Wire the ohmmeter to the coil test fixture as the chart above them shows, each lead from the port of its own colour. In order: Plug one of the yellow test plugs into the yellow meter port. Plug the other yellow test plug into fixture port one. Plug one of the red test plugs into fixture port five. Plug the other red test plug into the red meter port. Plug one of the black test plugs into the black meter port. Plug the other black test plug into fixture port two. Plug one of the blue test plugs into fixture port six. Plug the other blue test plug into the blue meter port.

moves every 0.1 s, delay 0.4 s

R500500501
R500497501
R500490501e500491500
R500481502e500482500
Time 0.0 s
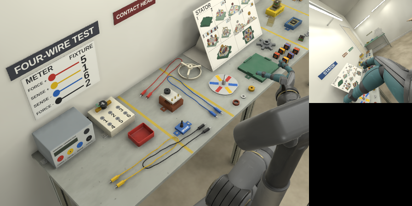C546 R590686466447513583584504553081t513490603i518589604m503590605e541690355

R500474502e500475501
R500472502e500473501
R500474501e500474500
R500481501e500477499
hold
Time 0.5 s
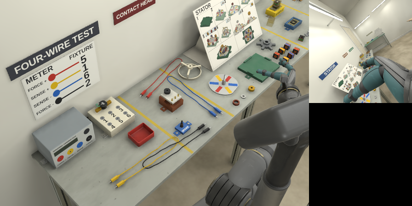C546 R590683466447513583584504553081t513490603i518589604m503590605e541687355

hold
hold
hold
hold
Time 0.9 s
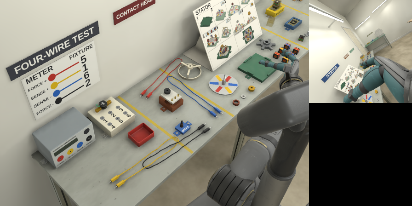C546 R590674466446513583584504553081t513490603i518589604m503590605e541677355

Ri498500500m500490501
Ri497500500m500463490
Ri496500500m501451469
Ri497500500m502463462
Rm501483471
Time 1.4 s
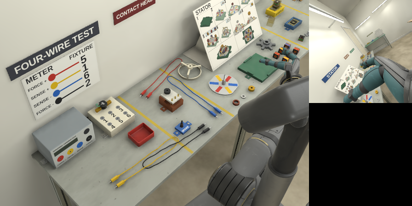C546 R590674466446513583584504553081t513490603i517589604m503587606e541677355

hold
Rm500498494
Rm500500496
R496500501t500505501i499496501
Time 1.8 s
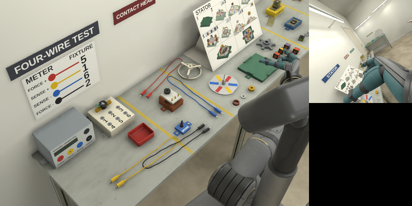C546 R590674466446513583584504553061t513490603i513589604m505538570e541677355

R488501501t500509500i499491499
R475502506499498498500t500511496i500488495
R458504516497494495500t500513489i500487487
R445507528496489492500t500512487i500489488e501499501
